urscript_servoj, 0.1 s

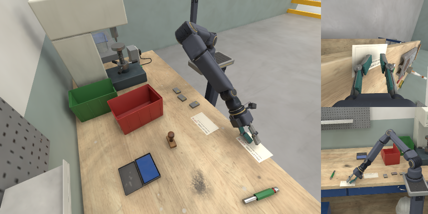R joints -27 63 50 111 25 -13 6, 242 516 21, -15 70 -70, -15 68 72, 28. Camera 710 666 596, -26 -65 -71, -90 44 -7
servoj([-0.4702, 1.1007, 0.8743, 1.9302, 0.4396, -0.2316, 0.0972])
rq_move(180)

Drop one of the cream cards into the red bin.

servoj([-0.4764, 1.1043, 0.8787, 1.9409, 0.4392, -0.2498, 0.1008])
rq_move(183)
